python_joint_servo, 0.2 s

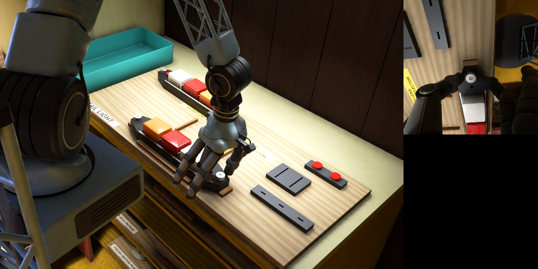R joints -29 47 -43 137 81 30 112, 482 -69 74, 0 0 -100, -96 27 0, 28, tips 0 -27 175, 30 112 167, 0 25 178, -30 114 165. Torso joints 637. Base. Camera -221 -559 827, 63 50 -60, 64 -76 4
arm.servo_j([-0.507, 0.818, -0.752, 2.389, 1.412, 0.530, 1.961])
arm.gripper.move(0.028)
arm.move_thumb(0.000, -0.027, 0.175)
arm.move_index(0.030, 0.112, 0.167)
arm.move_middle(0.000, 0.025, 0.178)
arm.move_ring(-0.030, 0.114, 0.165)
torso.move(0.637)
base.move(0.000, 0.000, 0.000)

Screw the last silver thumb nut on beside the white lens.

arm.servo_j([-0.481, 0.802, -0.723, 2.393, 1.418, 0.505, 1.592])
arm.gripper.move(0.030)
arm.move_thumb(0.000, -0.027, 0.176)
arm.move_index(0.030, 0.123, 0.159)
arm.move_ring(-0.030, 0.123, 0.159)
